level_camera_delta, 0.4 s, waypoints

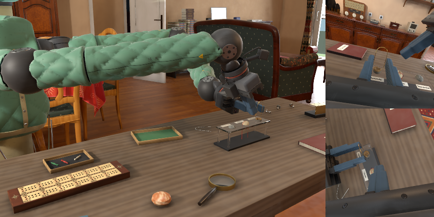R 249 261 842, 46 86 23, 44 1 -90, 0. L 280 281 907, 55 11 -83, -83 0 -56, 27. Camera 370, 0 29 96, 100 0 0

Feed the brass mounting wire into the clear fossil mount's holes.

R500500499500500500500 L500499499500500500499
